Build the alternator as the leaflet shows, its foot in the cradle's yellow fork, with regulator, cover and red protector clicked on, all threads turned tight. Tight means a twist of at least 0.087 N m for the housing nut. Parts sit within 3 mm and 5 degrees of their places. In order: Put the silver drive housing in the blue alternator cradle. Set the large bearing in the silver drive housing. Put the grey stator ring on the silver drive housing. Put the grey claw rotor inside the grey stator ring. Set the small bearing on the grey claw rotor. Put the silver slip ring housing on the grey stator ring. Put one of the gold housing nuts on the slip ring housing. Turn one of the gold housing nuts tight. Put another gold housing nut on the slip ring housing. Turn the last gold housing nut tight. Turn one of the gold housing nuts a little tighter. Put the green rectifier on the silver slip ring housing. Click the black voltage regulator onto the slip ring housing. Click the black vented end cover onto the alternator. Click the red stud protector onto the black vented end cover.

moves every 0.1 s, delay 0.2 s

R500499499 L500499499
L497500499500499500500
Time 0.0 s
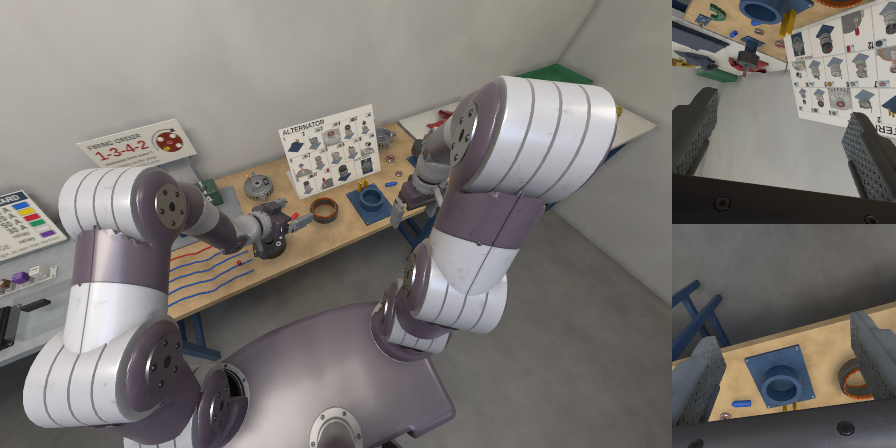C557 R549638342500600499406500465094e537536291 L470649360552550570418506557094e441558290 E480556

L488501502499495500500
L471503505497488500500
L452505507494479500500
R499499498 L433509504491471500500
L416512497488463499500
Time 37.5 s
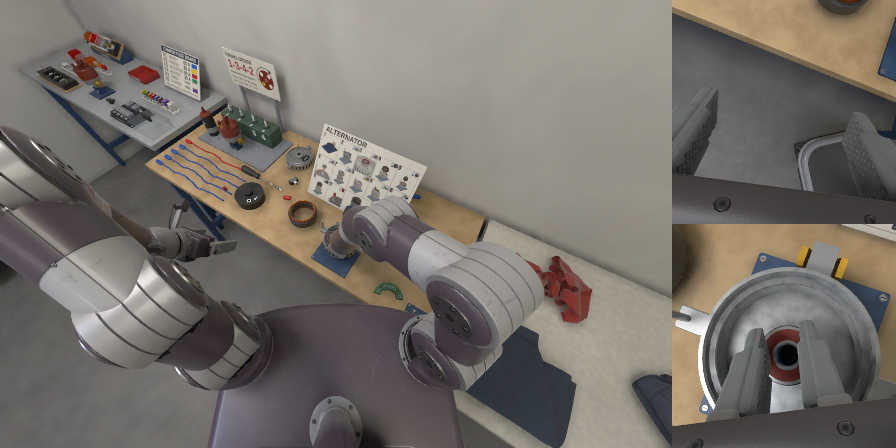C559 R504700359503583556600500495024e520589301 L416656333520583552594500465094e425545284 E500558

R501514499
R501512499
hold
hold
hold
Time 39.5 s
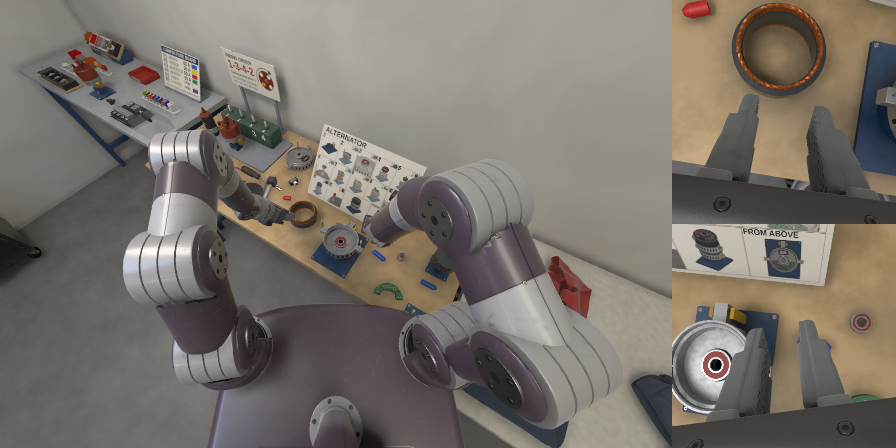C559 R536667348517583553595501469024e536557288 L457684375528584547586500449038e443571319 E500558

R556500480500518499500e517496501 L538523519501501500500
R556500480500519499500e518497503 L531519515500501500500
R554499481500519499500e518498502 L523513511
R553499480500520499500e518500501 L512508506
R551499480500519499500e518501500
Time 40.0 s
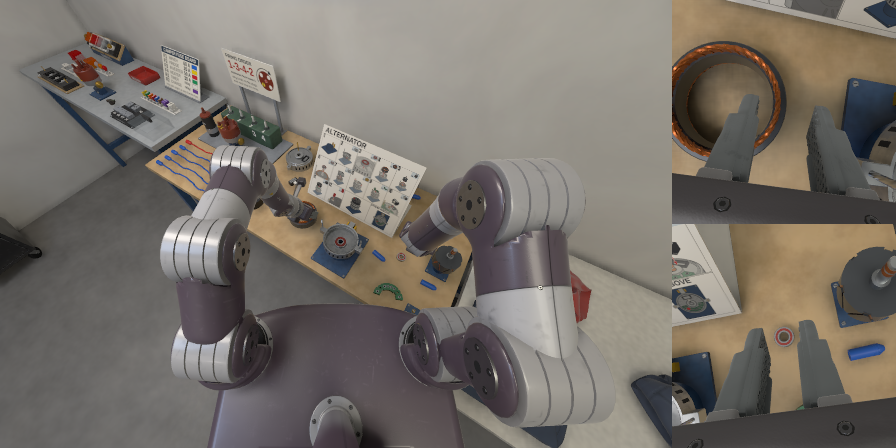C559 R568667338534583544579501438024e547554287 L476697386529584546585500447038e457587328 E500558

R542498483500516499500e515501501
R531499487500512499500e511501503
R517499493500507499500
hold
hold
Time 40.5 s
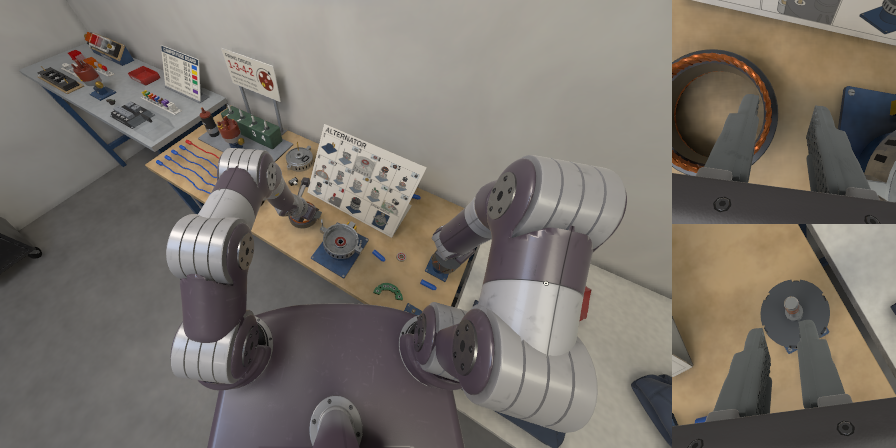C559 R587667331543583534561501421024e554554287 L477698386529584546585500447038e458588329 E500558

hold
hold
hold
R499499499 L500498498
hold
hold
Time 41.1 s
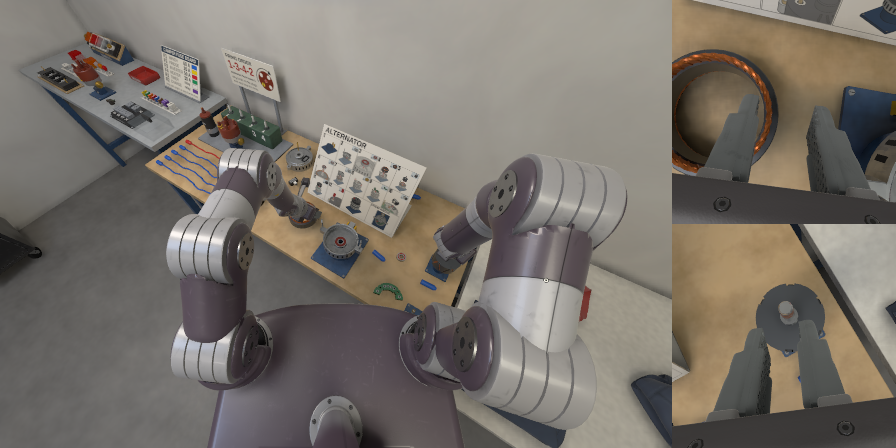C559 R587667331544583534561500421024e554554287 L477698386529584546585500447038e458588329 E500558

L499499499
hold
L499501500
L497509503
L495516505
L496520504
L498520502
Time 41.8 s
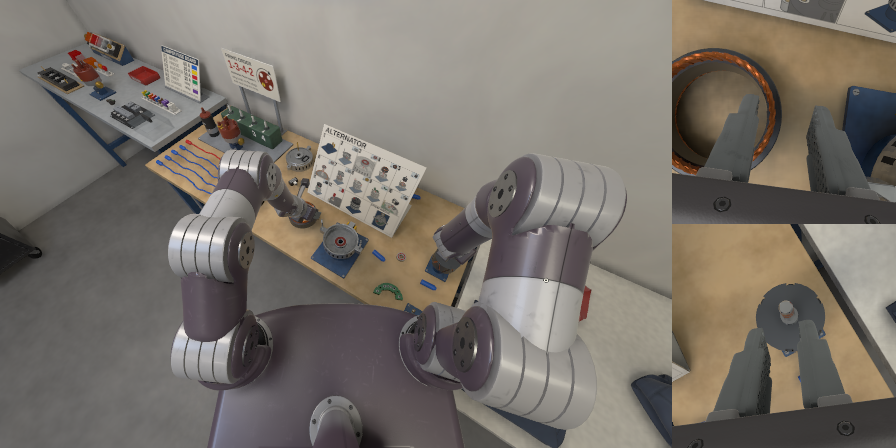C559 R587667331544583534561500421024e554554287 L476701387529584546585500447038e458589330 E500558

L499519500
L499517499
L499510499
hold
hold
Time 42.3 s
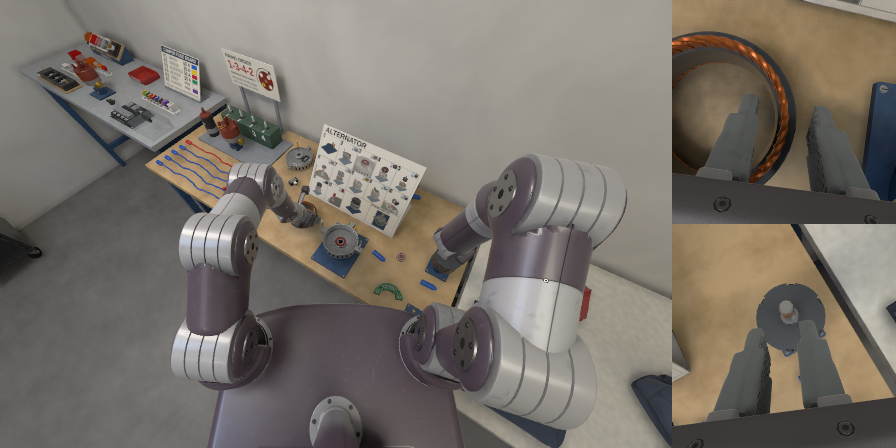C559 R587667331544583534561500421024e554554287 L476711388529584546585500447038e457599332 E500558

hold
L500499499
L500499499500500500462
hold
hold
hold
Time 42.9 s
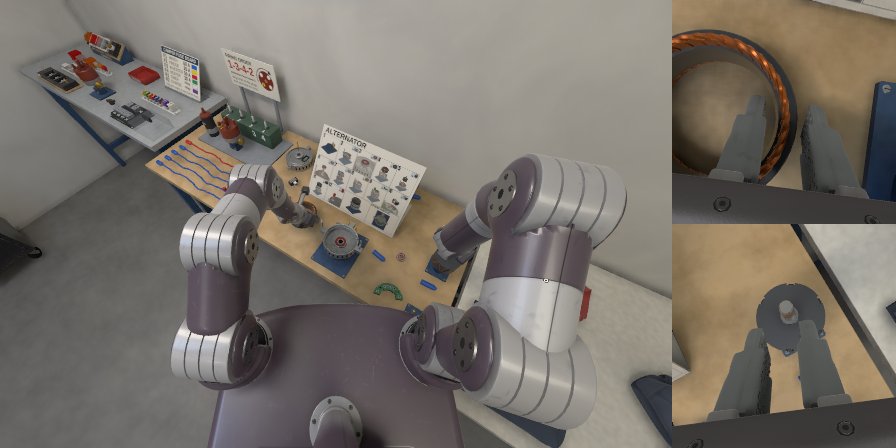C559 R587667331544583534561500421024e554554287 L476711388529584546585500447018e457600332 E500558

hold
hold
L500488498501500501500
L501474497
L505458497502502501500
L508447492502504501500
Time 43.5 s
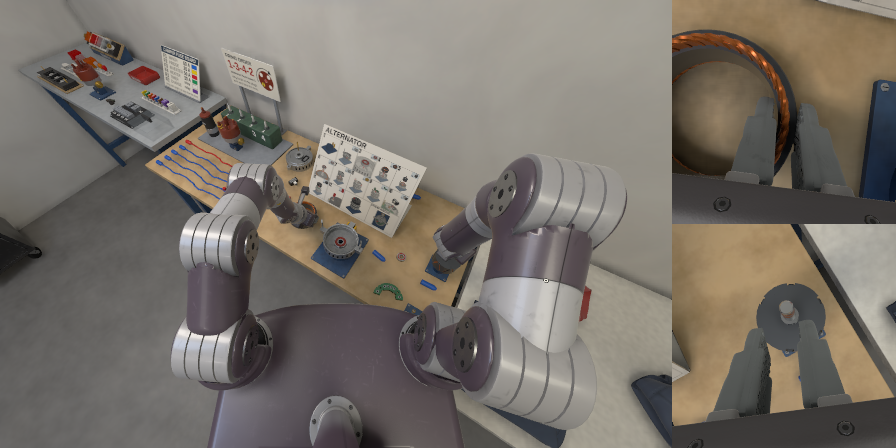C559 R587667330544583534561500421024e554554287 L476711387529584545585499447018e457599331 E500558

L510443490502505501500
L511444490502506500500
L512446488502506500500
L514448485502507501500
L520454479501509501500
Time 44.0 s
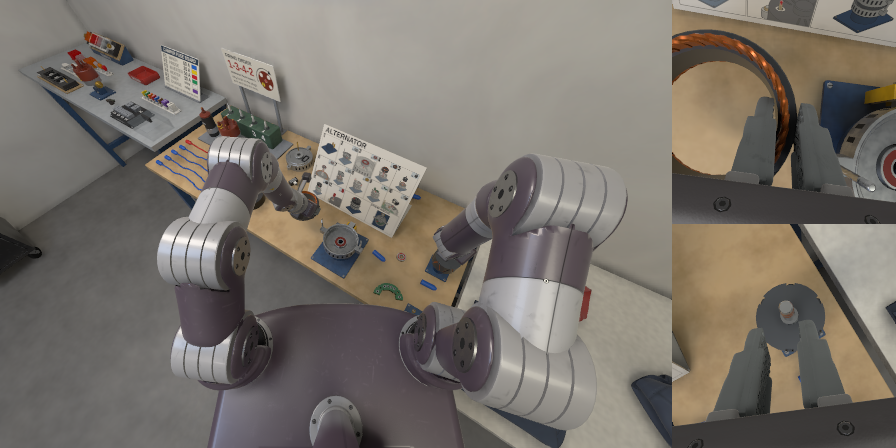C559 R587667330544583534561500421024e554554287 L480684381532584543581499441018e459572323 E500558

L526461472501511500500
L530471466502513500500
L533481462502515500500
L534489459501515500500
L534495458501515500500
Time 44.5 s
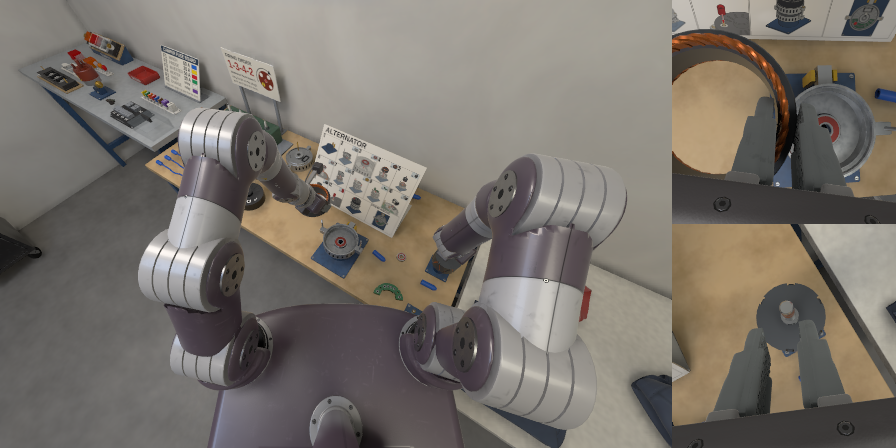C559 R587667330544583534561500421024e554554287 L493666367539585536569499427017e464557311 E500558

L532502460502515500500
L529509465502513500500
L518518477502509500500
L508525489e511523508
L502527496502502500500
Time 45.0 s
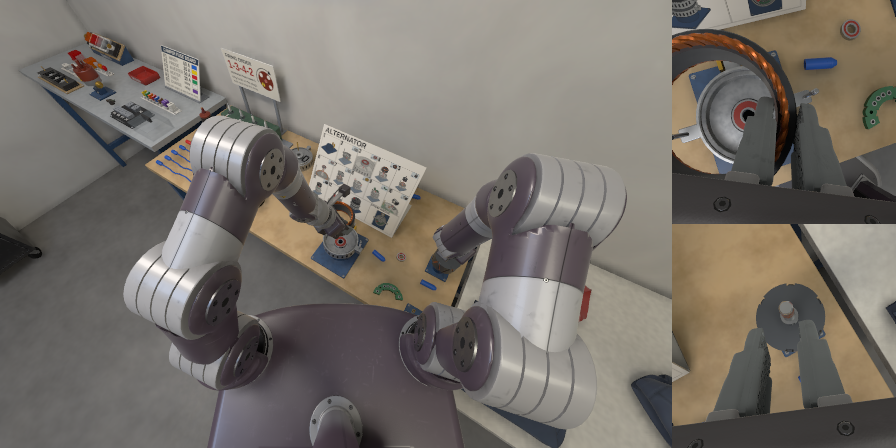C559 R587667331544583534561500421024e554554287 L509668348547584526550499413017e470557305 E500558

L499526499
L499522500
L499517500
L499507500
hold
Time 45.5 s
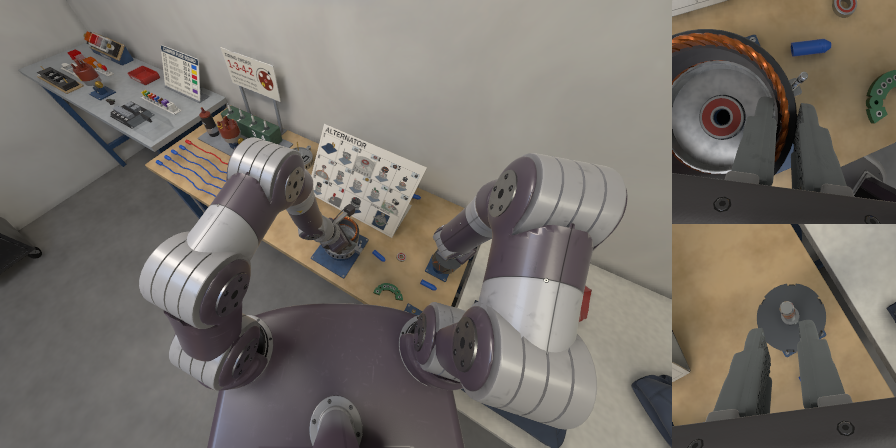C559 R587667331544583534561500421024e554554287 L511686345548584523546498411017e475572312 E500558

hold
hold
hold
hold
L500496501
hold
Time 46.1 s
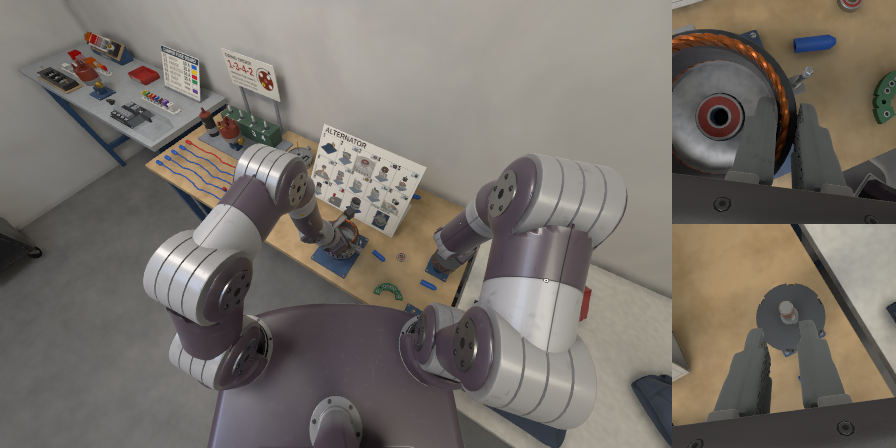C559 R587667331544583534561500421024e554554287 L511687345548584524546499411017e475573312 E500558

hold
hold
L497502502502500502500
L496508504502500503500
L496510503
L497508501
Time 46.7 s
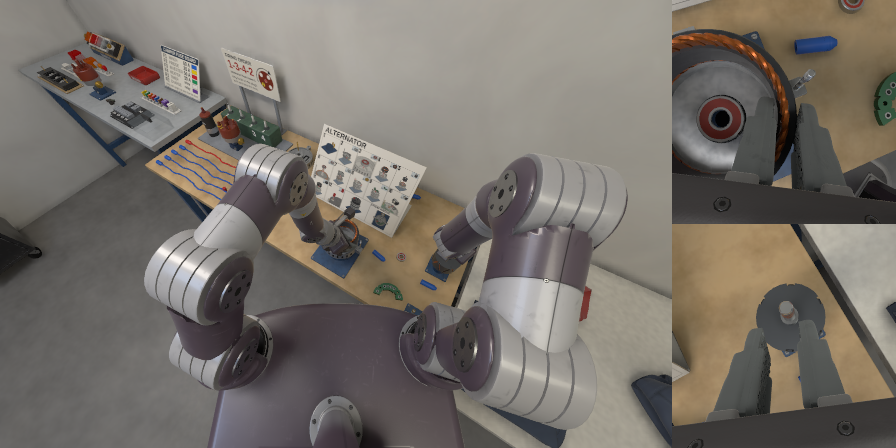C559 R587667331544583534561500421024e554554287 L511688346548585524546500411017e475573312 E500558

L498506499
L499505499
L499502500502500501500
hold
L499497499
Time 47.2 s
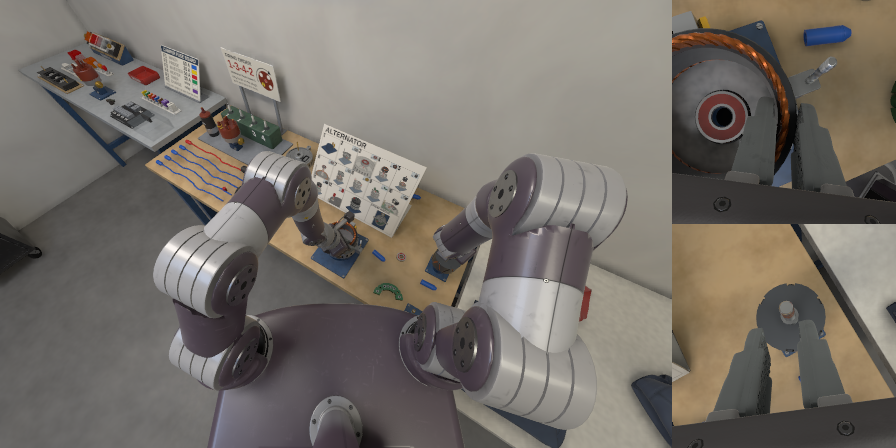C559 R587667331544583534561500421024e554554287 L511694347546585524546500411017e476579315 E500558

L499497499502500500500
hold
hold
L499499500501500500512
hold
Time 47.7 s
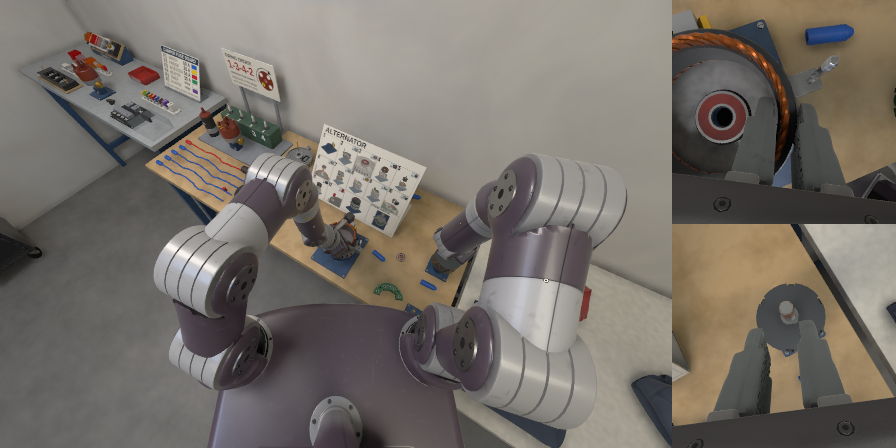C559 R587667331544583534561500421024e554554287 L511694347546585525546501411017e476579314 E500558

hold
L499500499
hold
hold
hold
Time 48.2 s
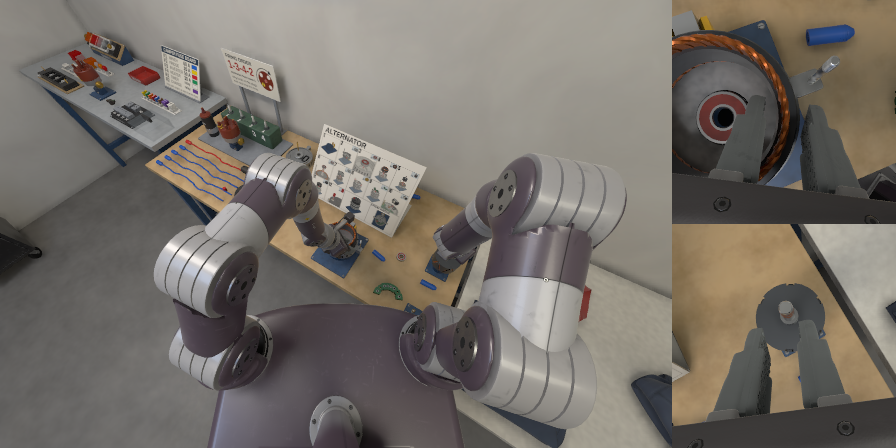C559 R587667331544583534561500421024e554554287 L510695347546585525546502411029e476579315 E500558

hold
hold
L499500498
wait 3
L499487499
L496475498500499500500
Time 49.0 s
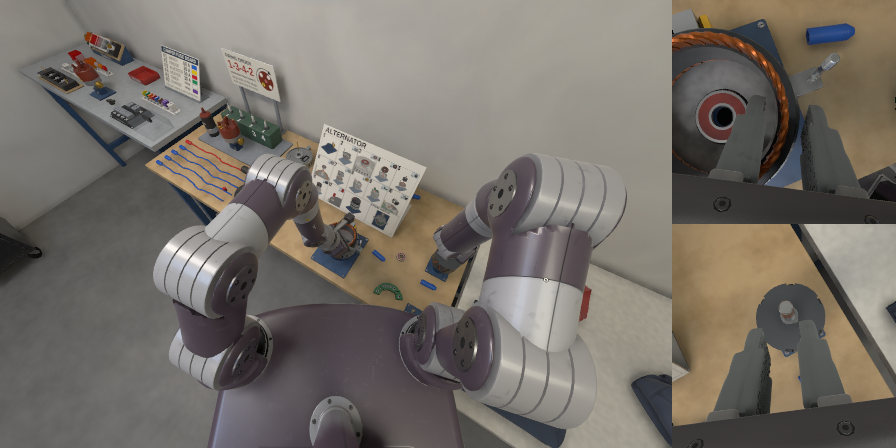C559 R587667331544583534561500421024e554554287 L510695347546585526546502411029e476579314 E500558

L484472497500495500500
L471477495500490500500
L457482493500486499500
L447486492500484499500
L443488492500482500500
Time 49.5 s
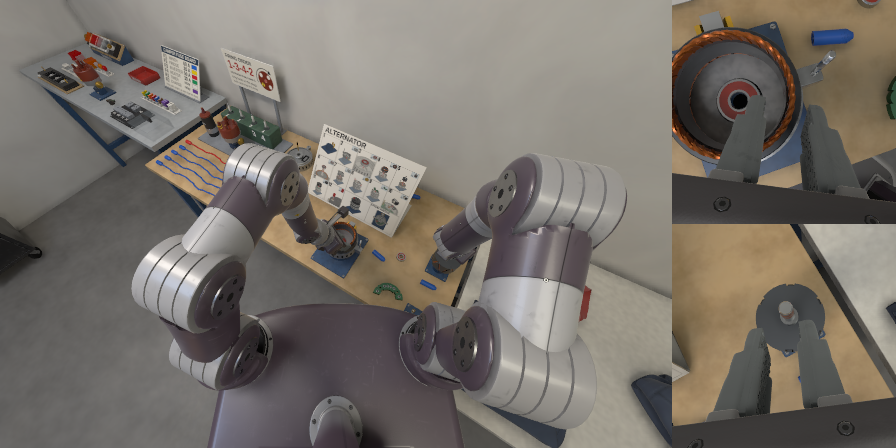C559 R587667331544583534561500421024e554554288 L502684346543585530555502416029e468568308 E500558

L443489492500481500500
L443489492500481500500
L443489492500481500500
L443489491500481500500
L443489491500480500500
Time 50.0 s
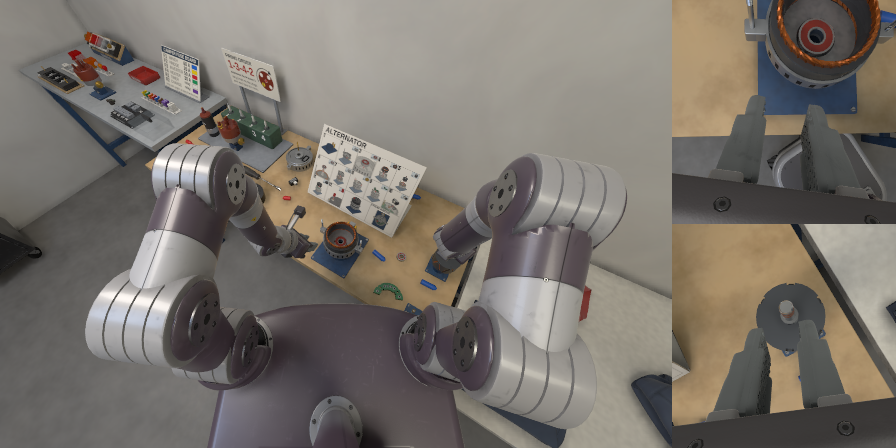C559 R587667331544583534561500421024e554554288 L472677342533584543579501439029e451561300 E500558

L444489492500480501500
L445490492501480501500
L445490492501479501500
L446489492500479500500
L446489492500480500500
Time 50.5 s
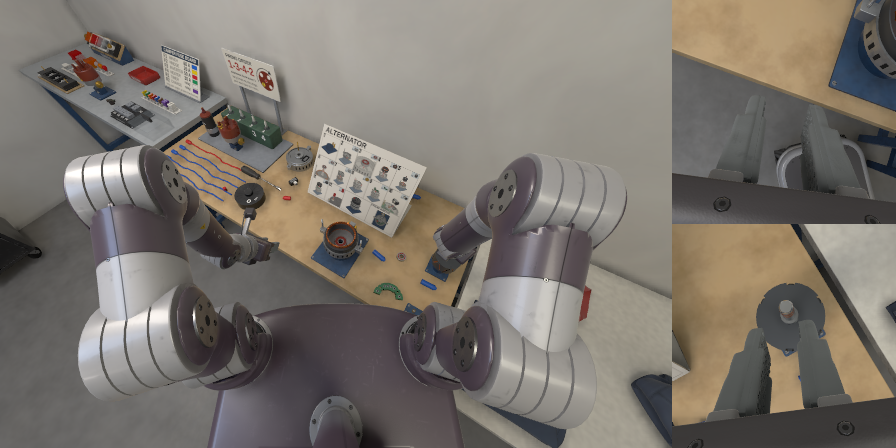C559 R587667331544583534561500421024e554554288 L443672337516583553595500470029e438556291 E500558

L448490492500481501500
L456491493500483501500
L466493495500487501500
L481496497500492501500
L493498499
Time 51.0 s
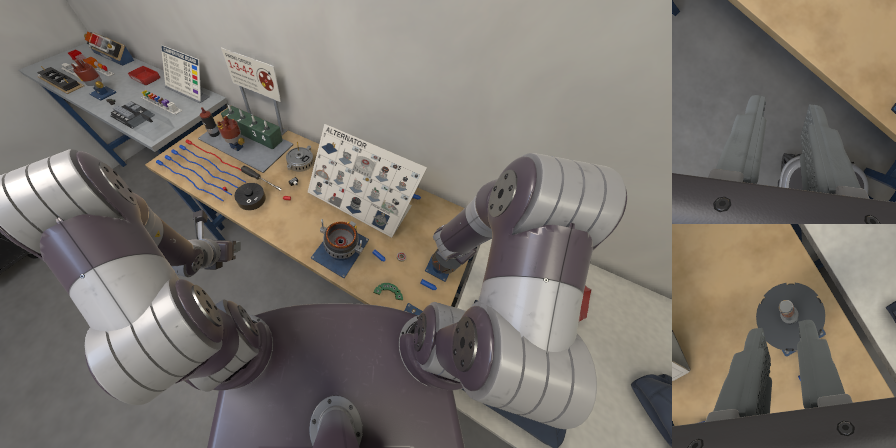C559 R587667331544583534561500421024e554554288 L419667333500583556600500500029e431553286 E500558

hold
hold
hold
hold
hold
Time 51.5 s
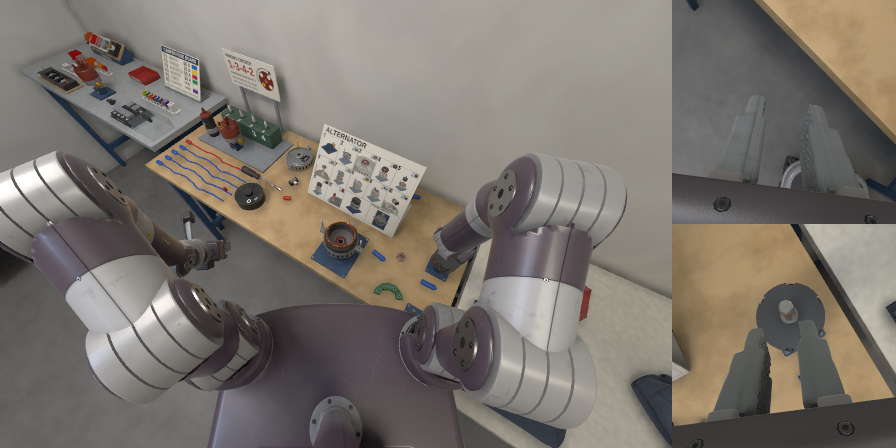C559 R587667331544583534561500421024e554554288 L414666333495583556600501507029e431553285 E500558

L500500500
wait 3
B500501498
B500505492
B500512484
B500518475
B501524466
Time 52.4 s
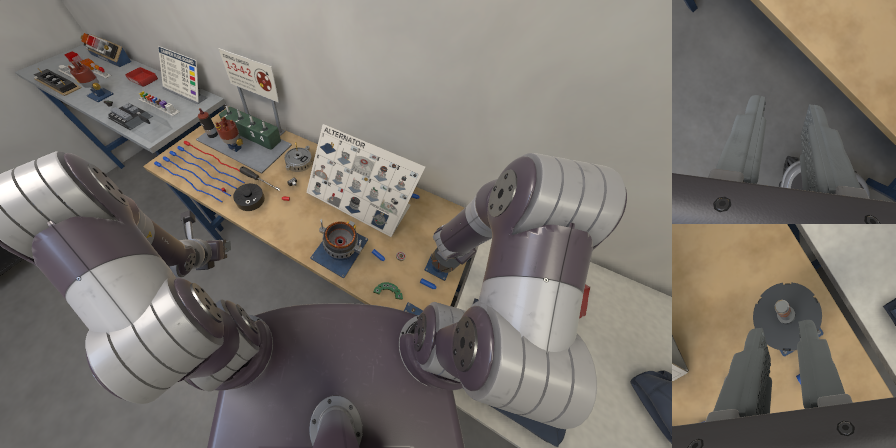C559 R587667331544583534561500421024e553554288 L413666333495583556600501507029e429553285 E500558

B501530457
L499500500 B501535450
B501539443
B502544437
B503548432
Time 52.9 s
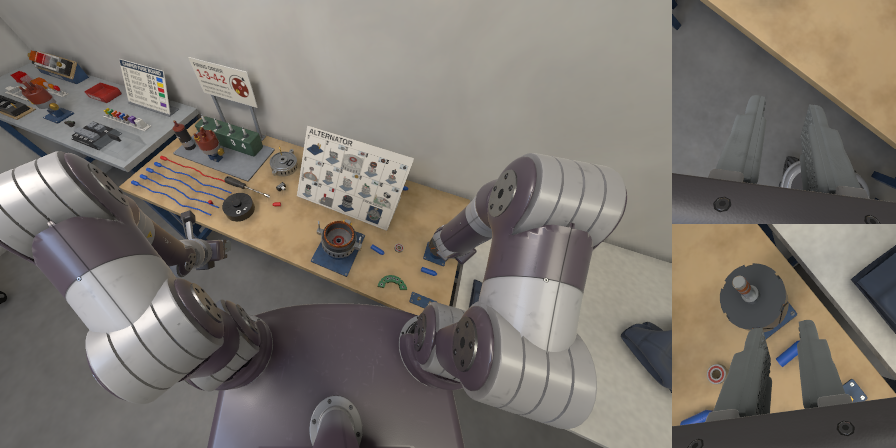C559 R587667331544583534561500421024e555554289 L414666333495583556600501507029e431553284 E500558

B503551427
B503554423
B504556420
B504557418
B504557417
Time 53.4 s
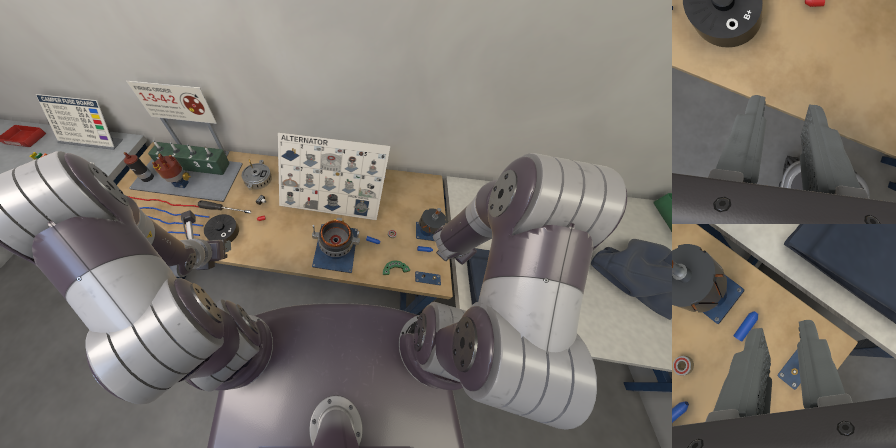C558 R587667331544583534561500421024e556554290 L414666333495583556600501507029e432553283 E500558

B504558417
B504557418
B504556420
B503553423
B503551427
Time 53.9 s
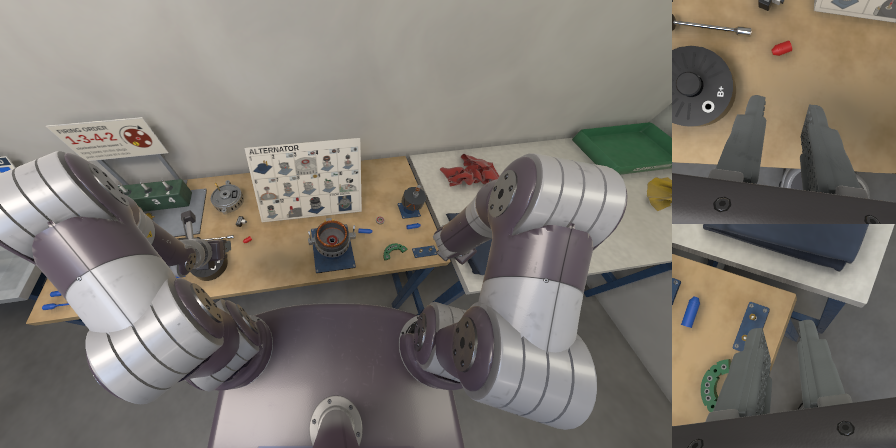C558 R587667331544583534561500421024e556554290 L414666333495583556600501507029e433553283 E500558

B503548431
B502544437
B502539443
B502535450
B501530458
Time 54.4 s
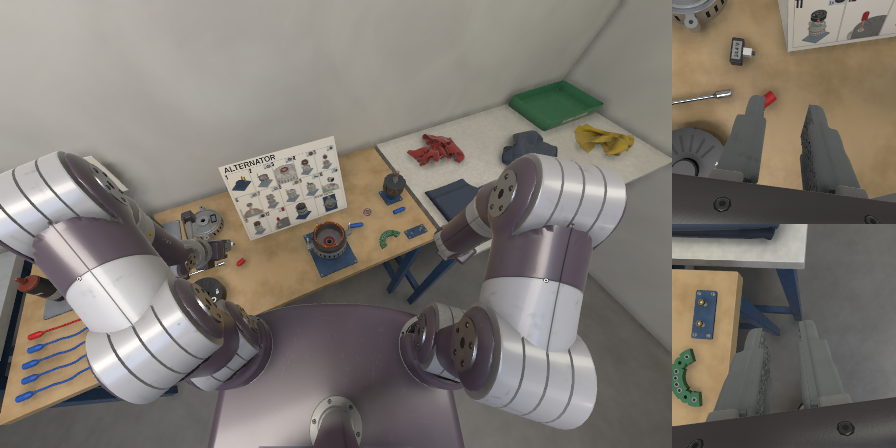C558 R587667331544583534561500421024e555554288 L414666333496583556600500507029e431553285 E500558

B500524466
B500518474
B500512483
B500506492
hold
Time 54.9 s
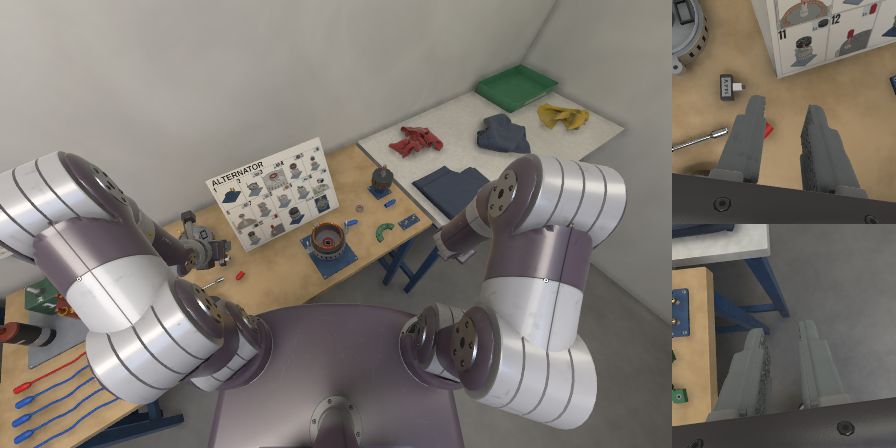C559 R588667331544583534561500421024e555554288 L414666333496583556600500507029e432553285 E500558

hold
hold
hold
hold
R494500514501494499504
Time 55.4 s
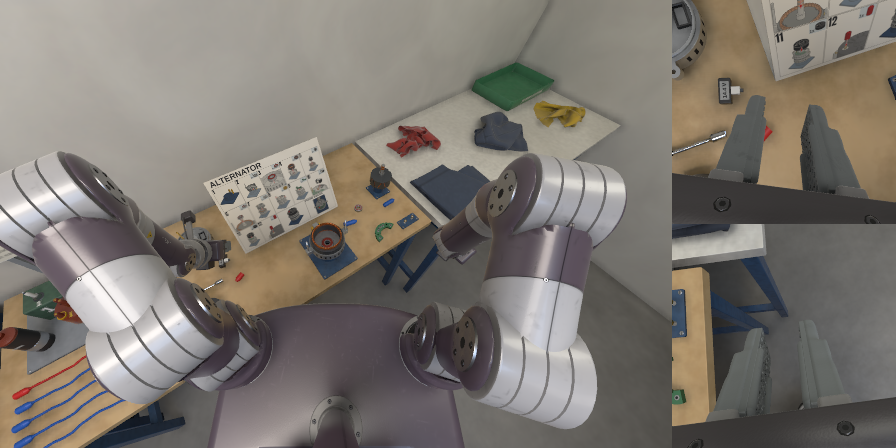C559 R587667331544583534561500421024e554554288 L414666333495583556600501507029e430553285 E500558

R489500530502488499509
R485501541502484498500
R483501546502482498504
R481501549503481498500
R481501550503481498503
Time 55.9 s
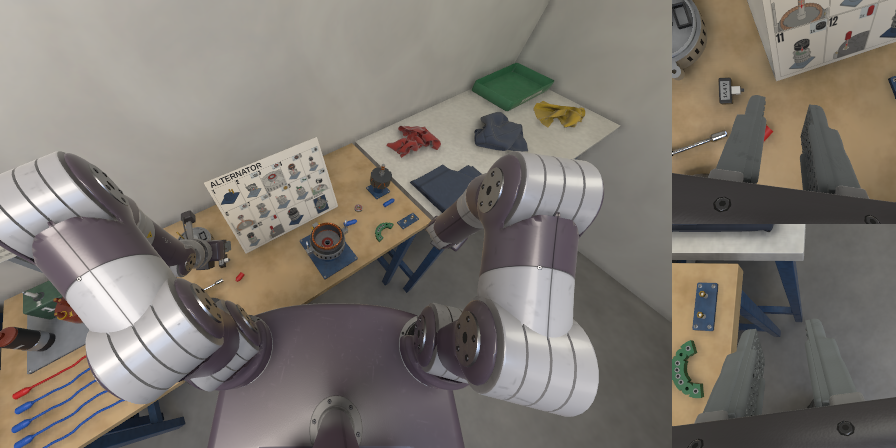C559 R581667347538581545576500435037e553557293 L414666333495583556600501507029e431553285 E500558

R480501551503480499500
R479500552503480499500
R479500552503481499500
R478501553503481500500
R478501553502482500500
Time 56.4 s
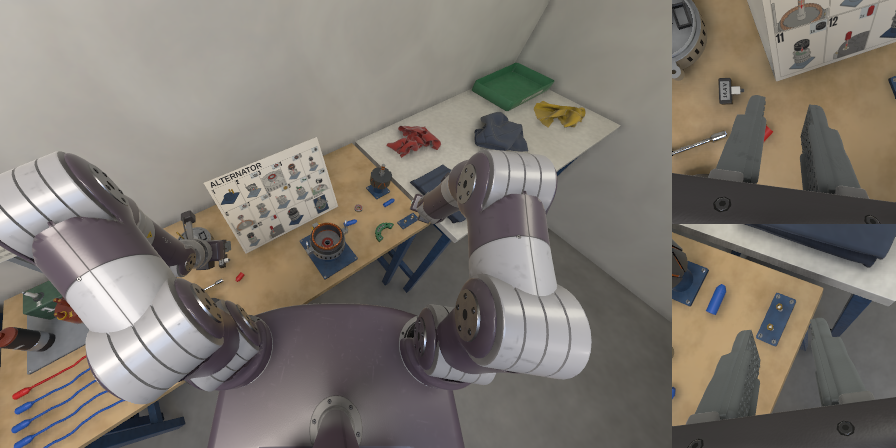C559 R571669375522578559594499465040e552566303 L414666333495583556600501507029e431553285 E500558

R478500552501482500503
R478500552501482500500
R478500551500482500500e499542514
R476499550499482501500
R477500552498482501500
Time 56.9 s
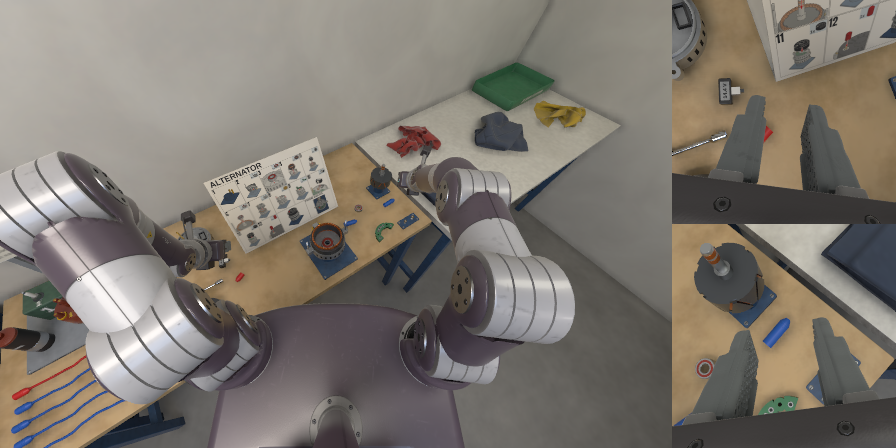C559 R560670403503577563600499497043e552583311 L414666333495583556600501507029e431553285 E500558

R478501551497482500500
R479501548497483499500
R483501539498486499500
R488500527498490500500
R494499514499494500500
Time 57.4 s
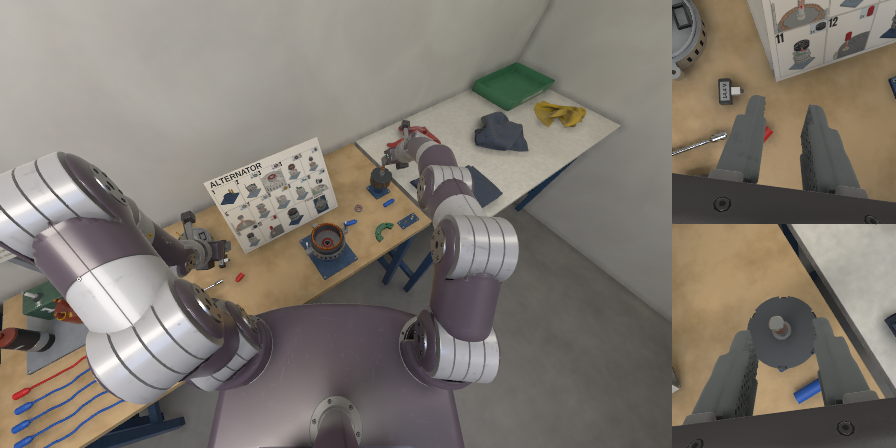C559 R549671428485581556596500526043e552600330 L414666332495583556600501507029e431553284 E500558

R498499504
hold
hold
hold
hold
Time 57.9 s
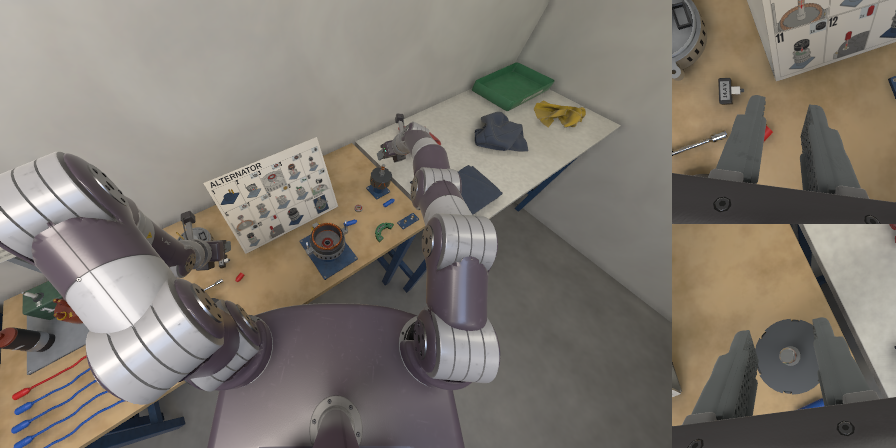C559 R547671432482582554595500531043e552605334 L414666333495583556600501507029e431553284 E500558

hold
R501499499
hold
R501499498
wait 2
R499508498
R498518497
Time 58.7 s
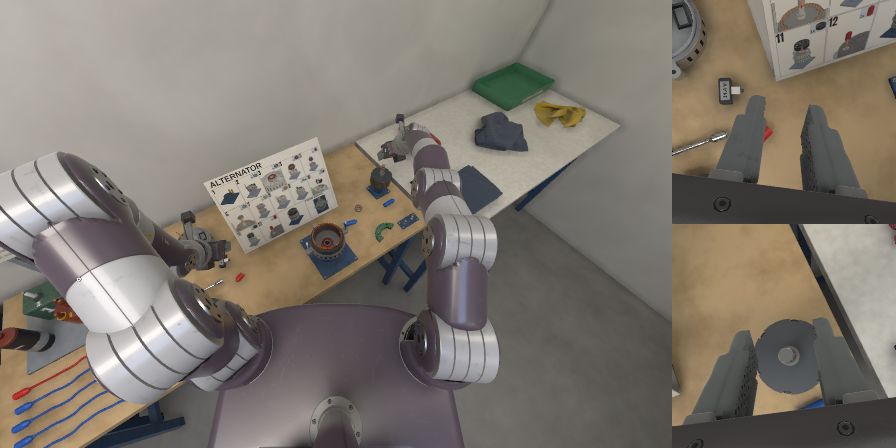C559 R548672432482582554595500531043e552605334 L414666333495583556600501507029e431553284 E500558

R498522497
R499519498
R500519499
R500518499e500510504
R500517499e500508504
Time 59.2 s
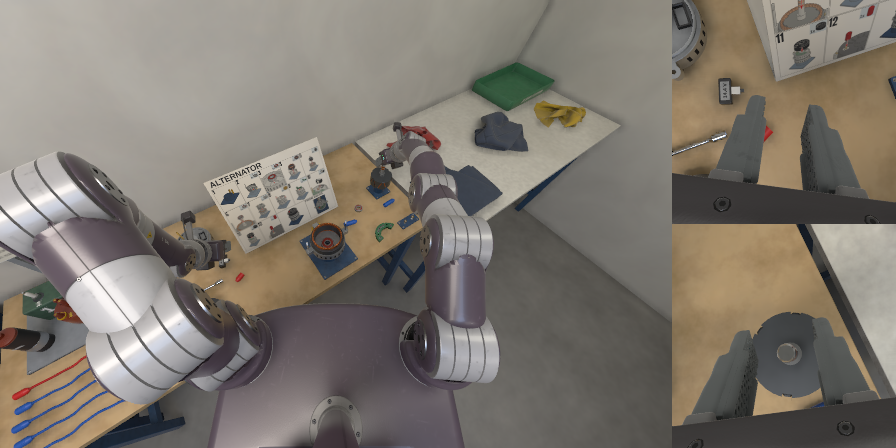C559 R547681432482582554595500531043e552612335 L414666332495583556600501507029e431553284 E500558

R500514498
R500508498
hold
R501499499
R501499499500500500460
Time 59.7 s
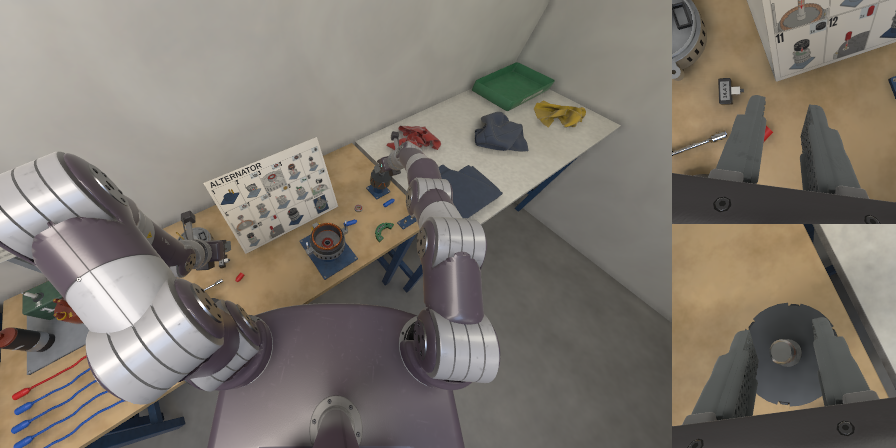C559 R547689432482582554595500531043e552615336 L414666332495583556600501507029e431553284 E500558

R500499499500500500460
R500499499500500500466
hold
hold
hold
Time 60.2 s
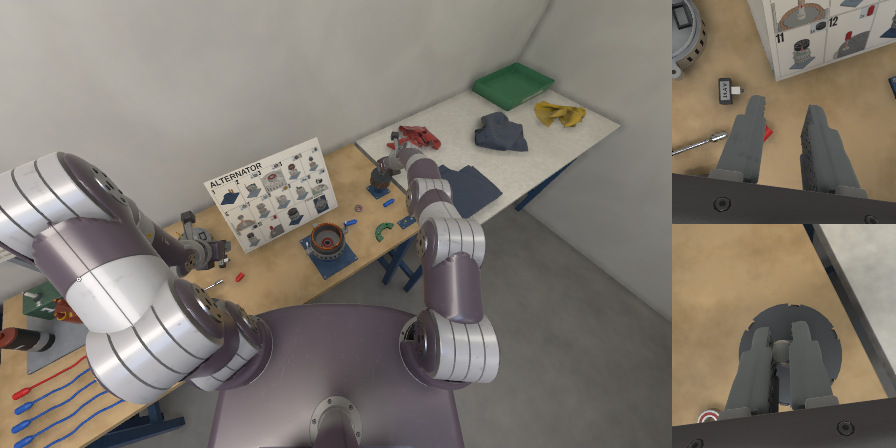C559 R547688432482582554595500531015e552615336 L414666333495583556600501507029e431553284 E500558

R501488498
R500475498
R500462499
R499453499
R497445493503498500500
R494441491503497501500
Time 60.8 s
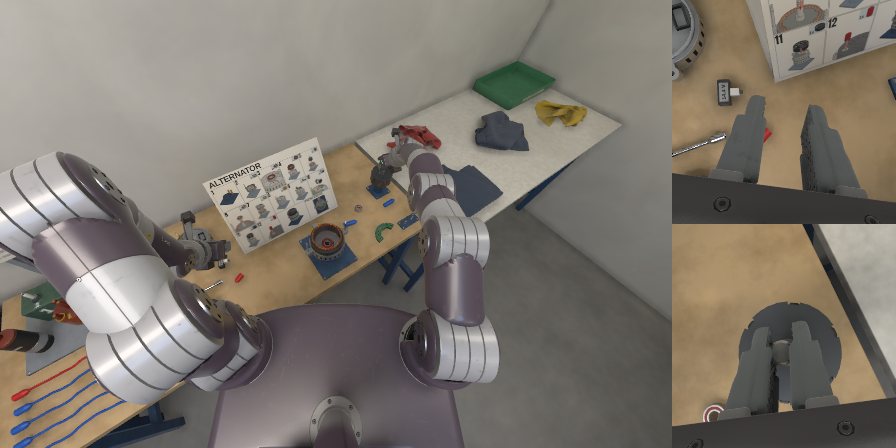C559 R546681430482583553595500531015e551606333 L414666332495583556600501507029e430552282 E500558

R491438489502496501500
R489441486502495500500
R484442481503494500500e495461480
R479449473502492500500e494463475
R473461464502490501500e493466472
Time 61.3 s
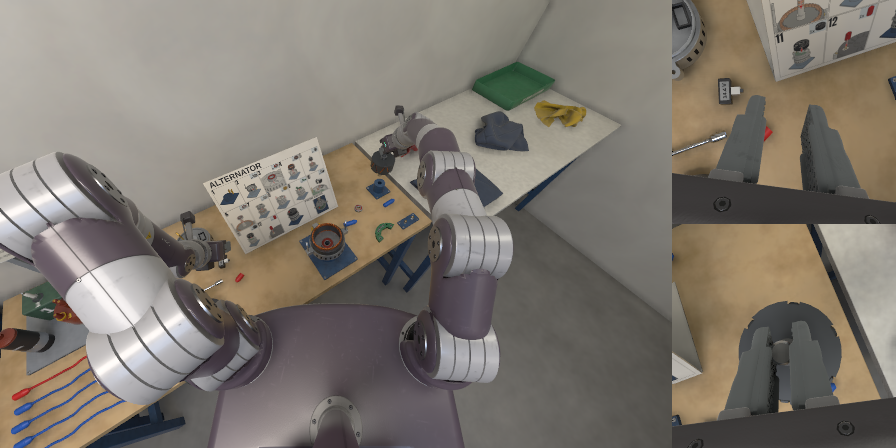C559 R543656424479583552593500538015e550584326 L414666332495583556600501507029e430553283 E500558

R469472459502489501500e492469469
R467483455501488500500
R466487455501488500500
R466491454501488501500
R467492454501487501500
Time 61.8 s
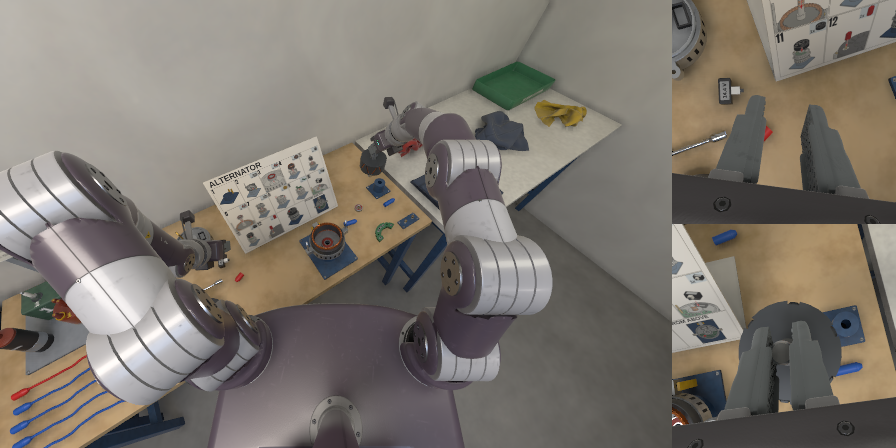C559 R527644405469583547584500555015e545569311 L414665332495583556600501507029e431552283 E500558

R467491453501487500500
R467491453501486500500
R467491453501486501500
R467491454501485501500
R467492454501485501500e493488479
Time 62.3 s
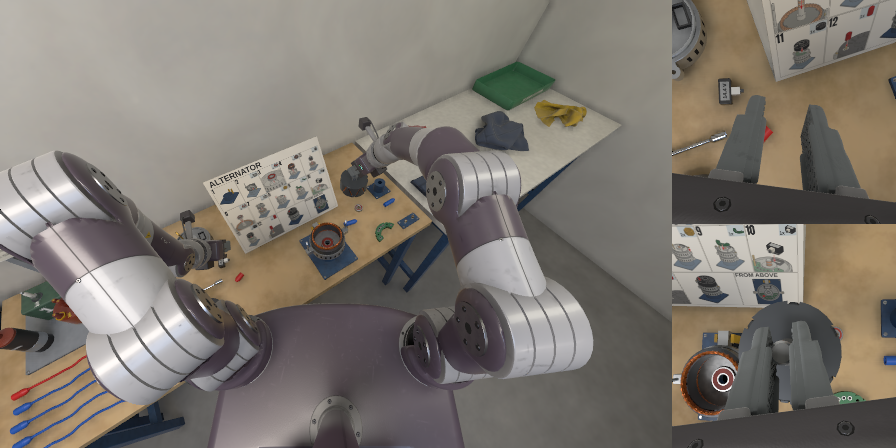C559 R510644381459582539569500573015e541563296 L414666332495583556600501507029e431552284 E500558

R468494455501485501500e493484485 Le498500501
R473504461501487501500
R480516469501490500500
R489523481500494500500
R497524492500497500500
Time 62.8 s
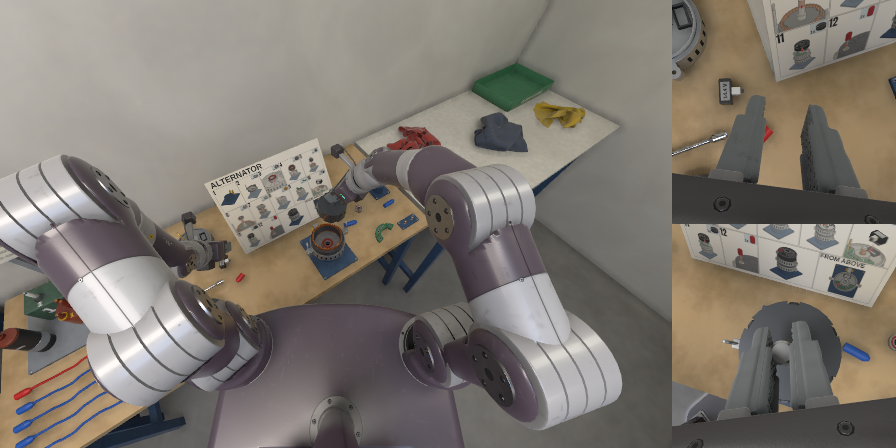C559 R493649359450582528548500587015e538562289 L414667333496583556600501507029e431554284 E500558

R501523498
R502523499
R502520498
R502516498
R501506498
